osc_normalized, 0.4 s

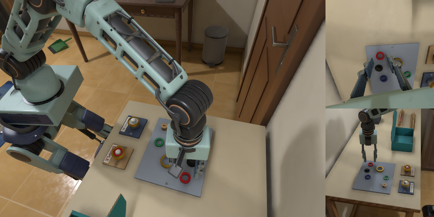R 570 -254 54, 0 -1 -100, -100 1 0, 47. Camera 563 -501 600, -11 66 -74, 99 9 -7

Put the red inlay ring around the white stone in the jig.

[-0.004, -0.002, -0.037, 0.000, 0.000, 0.000, 0.32]
